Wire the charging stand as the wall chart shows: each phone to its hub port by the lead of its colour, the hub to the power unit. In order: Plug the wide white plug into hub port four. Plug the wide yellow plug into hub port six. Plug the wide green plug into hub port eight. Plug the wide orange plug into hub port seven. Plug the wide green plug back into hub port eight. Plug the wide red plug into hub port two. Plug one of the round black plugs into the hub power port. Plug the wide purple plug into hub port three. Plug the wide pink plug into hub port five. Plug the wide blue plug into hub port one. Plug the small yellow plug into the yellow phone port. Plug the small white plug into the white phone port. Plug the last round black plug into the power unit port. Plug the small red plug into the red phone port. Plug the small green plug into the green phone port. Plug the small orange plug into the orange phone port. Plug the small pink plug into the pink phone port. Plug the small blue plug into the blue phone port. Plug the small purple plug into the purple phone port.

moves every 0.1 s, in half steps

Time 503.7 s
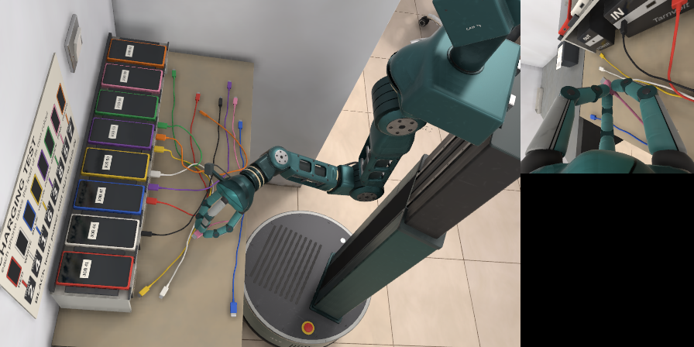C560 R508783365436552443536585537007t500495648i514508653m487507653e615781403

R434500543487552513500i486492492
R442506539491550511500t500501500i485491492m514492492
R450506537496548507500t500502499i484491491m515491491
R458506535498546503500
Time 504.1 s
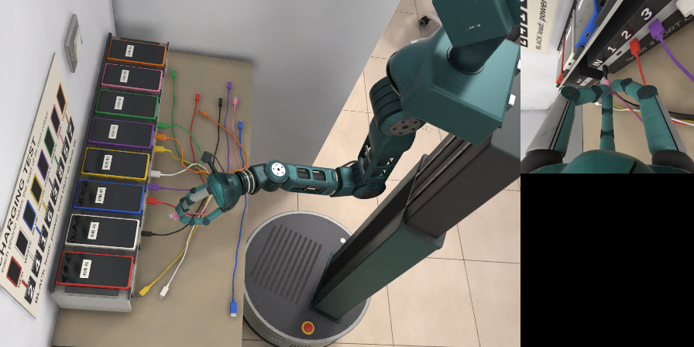C560 R495784374417544466541590518007t500496647i514508653m487507652e616781405

R465506532500544500500
R471508531500544496500t500499500m514492492
R473504530500542493500i485491491
R474504529501540491500t500500501i486492492
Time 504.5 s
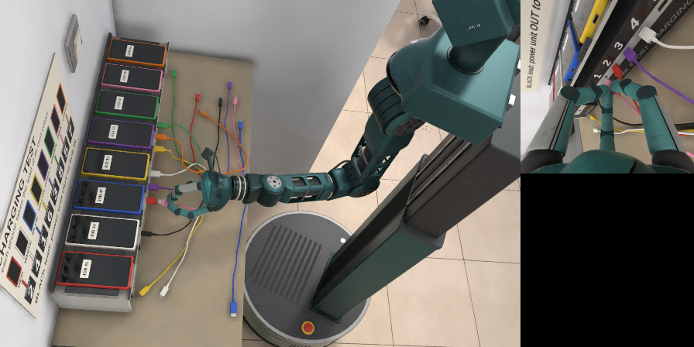C560 R489785381412547493547588504004t500496647i512507652m489506651e611782406

R473510520501530491500t500501500i485491491m513492492
R469516511502516494500
R473518504i486492492m512493493
R480518501t500499501i487492493m511493494
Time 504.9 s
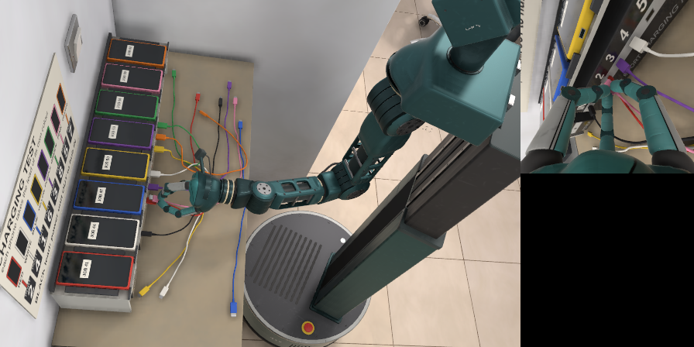C560 R483789384414550503550586499004t500496647i512507652m489506652e604782404

R490512501i488493493m511494494
Rt500498501
R498502499t500492504i499499500m501500500
hold
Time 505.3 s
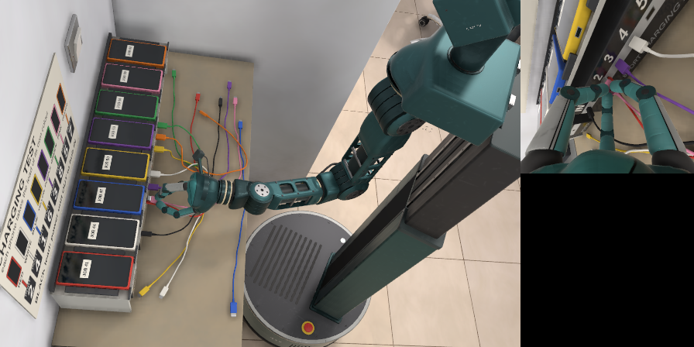C560 R483790384414550503550586499007t500491650i512507652m488507652e603782404

Ri498499500
Rm501499500
hold
Ri498499500m502499500
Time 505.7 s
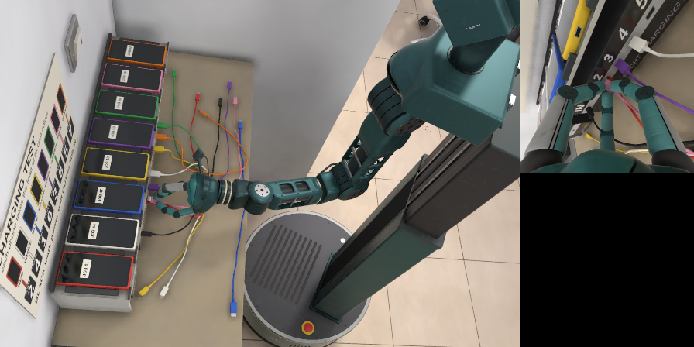C560 R483790384414550503550586499010t500488652i512507653m488507653e603782404

Rt500494501i503502500m497502500
Ri504502499m496502499
Rt500495500i505503499m495503499
Rm497502500
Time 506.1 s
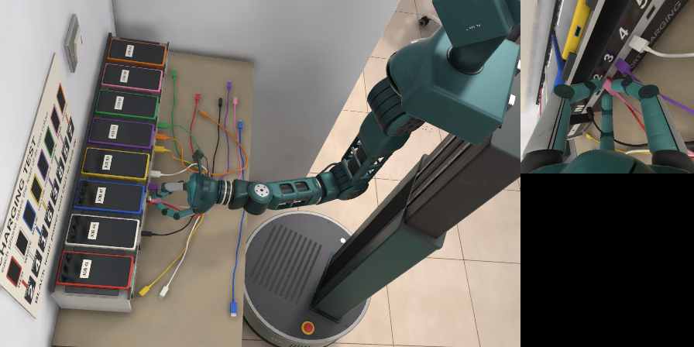C560 R482790384414550503550586499019t500482653i515509652m485509652e603782404

Ri503502500
Ri501500500
R500502500499502502500
R500502500500502504500i499499500m501500500
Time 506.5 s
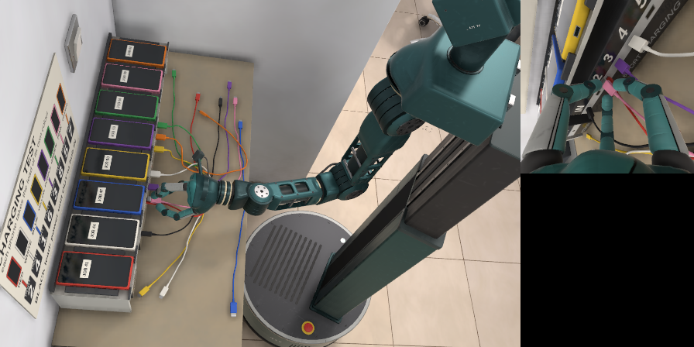C560 R482790384413550503549587499021t500482652i517510652m484509652e603782404

R501504503500500507500
R501506503499500509500
R502506501500500512500
R500504500501500513500
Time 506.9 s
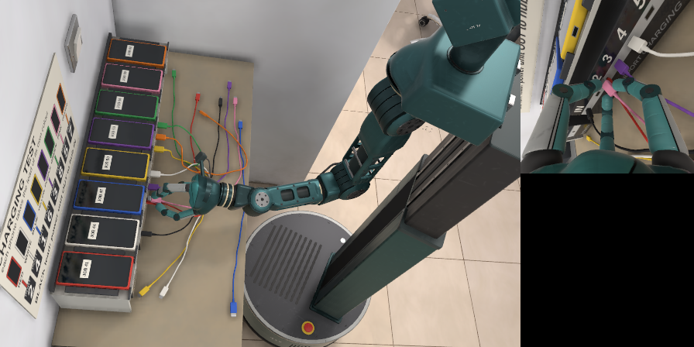C560 R482791384410543503543590499020t500482652i516509652m484509652e604782404

R501504498501500513500i500500501
R501502498501498510500
R501502498500498507500
R500500500
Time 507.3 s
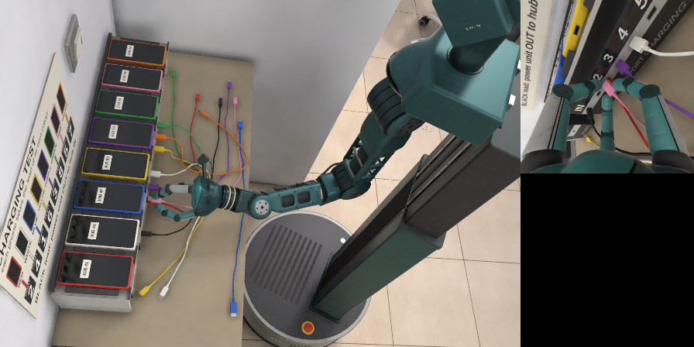C560 R483791384407537503537593500020t500482652i516509653m484509652e605782404

hold
hold
R497502501500500504500t500505500i495497499m504497500
R497502501500500507500
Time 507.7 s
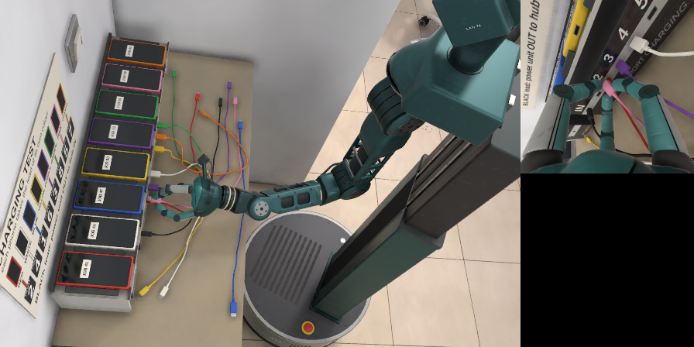C560 R482791384406535503535594499017t500484652i515509653m485509653e605782404

R500502500i499499500m501500500
R501500498499500502500t500502499i495497498m505497498
Rt500506497i489494494m511494494
R500498500t500510495i483490491m517490491
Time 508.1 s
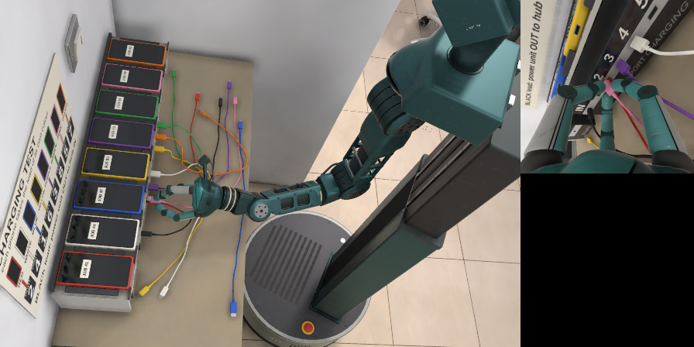C560 R482791384406534502534594499012t500490651i514508653m486508653e605782404

R502496501t500512494i480489488m520489488
R503494502t500508496
R507490500t500503498
R510486499
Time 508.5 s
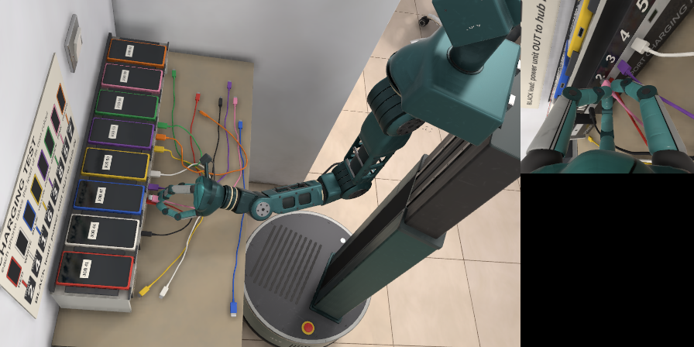C560 R483789384406534502534594499005t500499646i513508652m487508653e606782405

R513484499t500497501i484491491m516491491
R514484500i483490491
R510490499t500499501i482490490m518490490
Rt500502500i481489489m519489489
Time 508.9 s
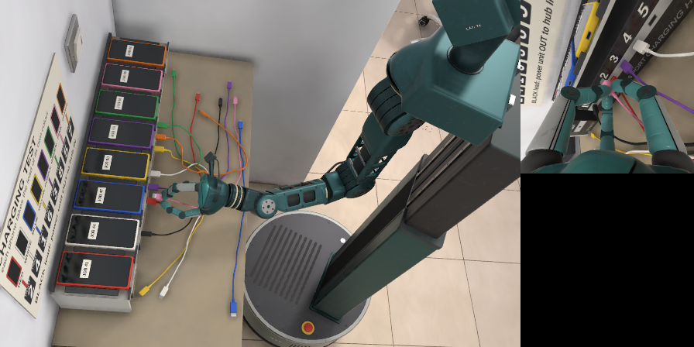C560 R486787384406534502534594499006t500497647i513508653m486508653e608782405

Rt500502499
Ri482489489m518489489
Rt500499500i483490490m517490490
R502498504t500498501i484491491m516491491
R506490516501496498500i483490490
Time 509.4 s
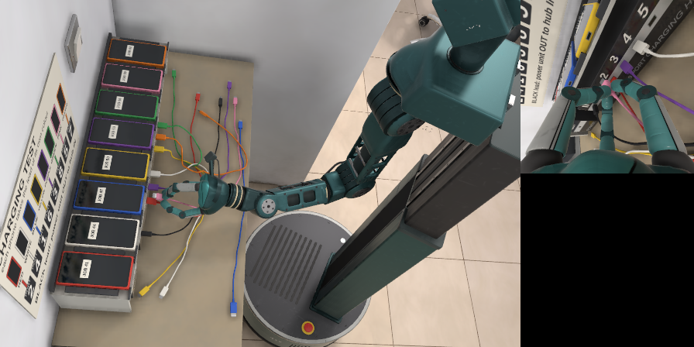C560 R486787384406534502534594499006t500497647i513508653m487508653e608782406

R510484533500492496500m517490490
R514484549498490492500t500501500
R514490556499492487500t500501500
R508496546500496488500
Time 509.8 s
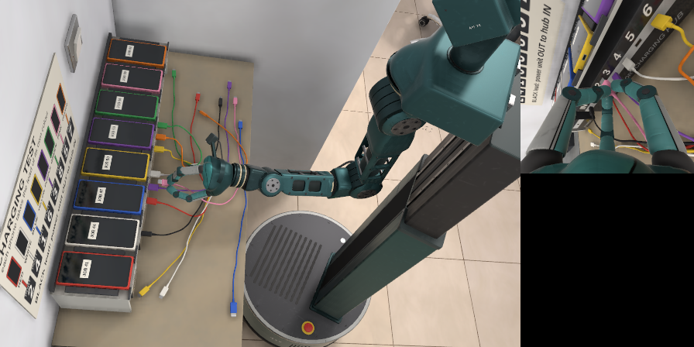C560 R489784394409540496540591501006t500498647i513508653m487508653e614782405

R505498529501498491500t500499500
R501496520502498494500i484491491m516491491
R501498520500500493500
R503502525498502492500
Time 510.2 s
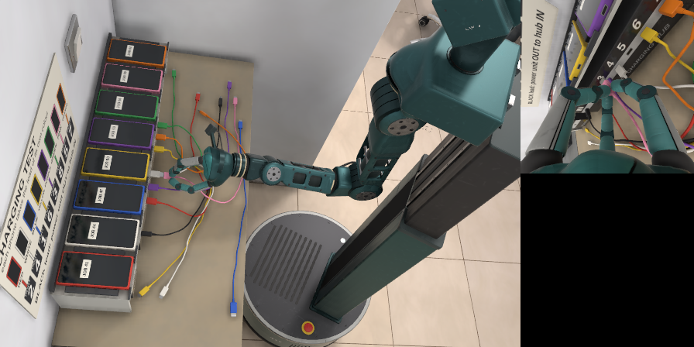C560 R489784399411545495545589502006t500497647i513508653m487508653e614782404

R503504528499502490500t500501500i482490490m518490490
R503502528500502488500t500502499i482489489m518489489
R501514546500506478500
R498530565498510470500
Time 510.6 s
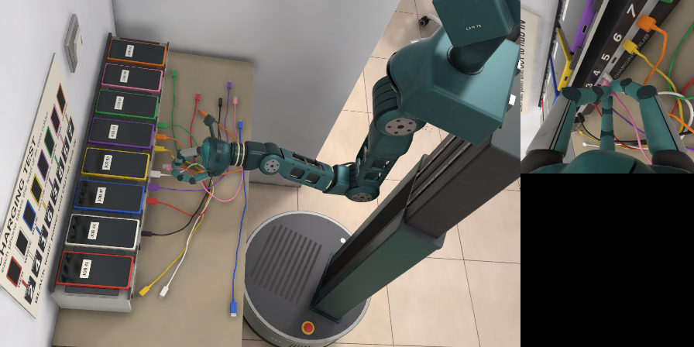C560 R490787408417556498556583500005t500498646i513508653m487508653e613782403

R485534552498510477500t500499501i483490490m517490490
R472532525500506488500t500499501
R477520506
Rt500499500
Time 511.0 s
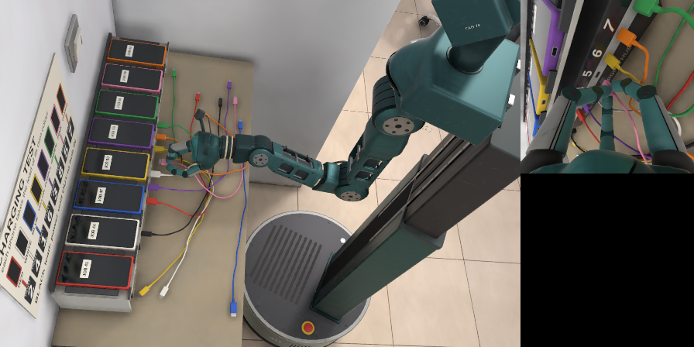C560 R486792413422563500563578498006t500497647i513508653m487508653e606782403

Ri483490491m517490491
Rt500499500i484491491m516491491
Rt500500501i483490491m517490491
Rt500501500i483490490m517490490
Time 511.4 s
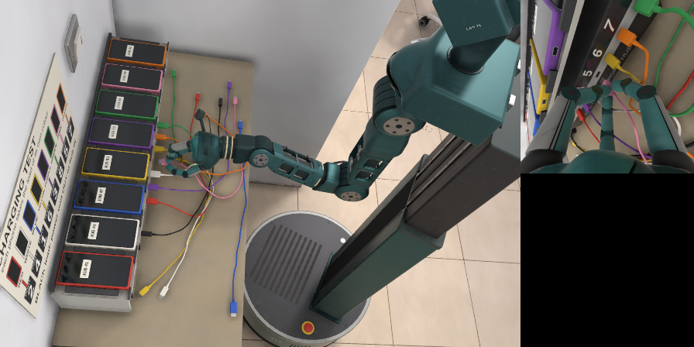C560 R486792413422563500563578498006t500497647i513508653m487508653e606782403

R498502499i482490490
R494502498i483490491m517490491
R491500499501502498500t500499501i484491492m516491492
R489500498i485491492m515491492
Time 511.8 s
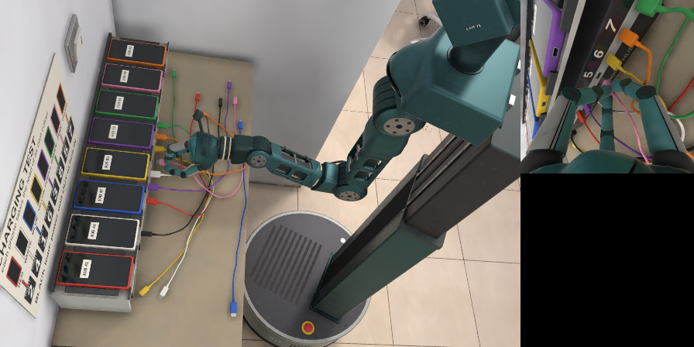C560 R484792413422563501563578498006t500497647i513508653m486508653e605782403

R491500499t500491505i497498499m503498499
R491500499t500491505m504498499
R493500500i496497499
R493500500i494497498m506497498
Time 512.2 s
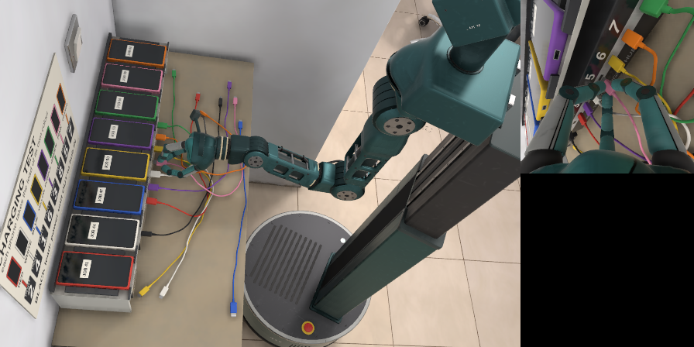C560 R483792412423563501563577497014t500488652i514508654m486508654e603782403

R493500500i493496497m507496497
R493500500
R493500500i492495496m508495496
R492500502m509495496
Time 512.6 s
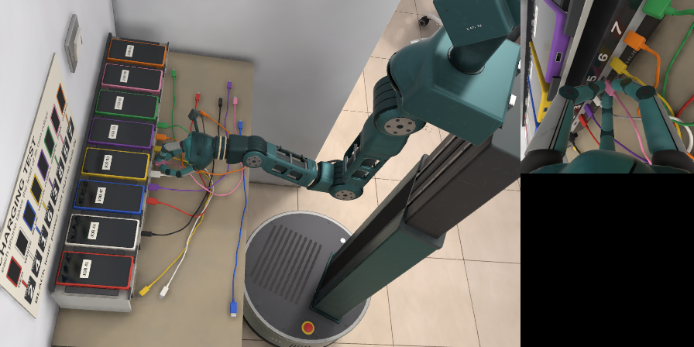C560 R482792412423563501563577498013t500488653i514508654m486508654e602782403

Ri491495496
R493502500i491495495m510494495
Ri490494495
Rm511494495
Ri489494495m511493495
Ri488493494m512493494
R492502502
R490502501i487493493m513492493
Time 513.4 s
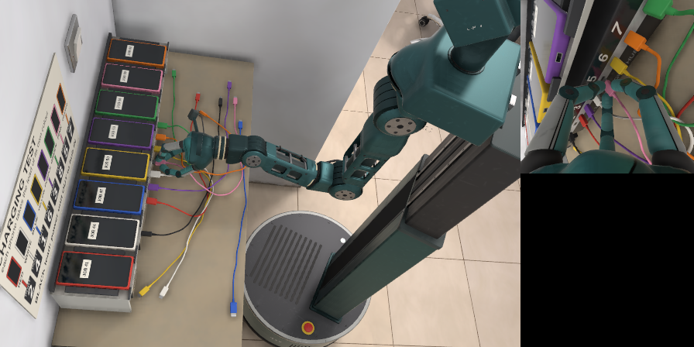C560 R482792413423564501564577498013t500488653i514508654m486508654e601782404

R490500501i487492493
Ri486492493m514492493
Rm515492493
R490502501i485492492m515491492
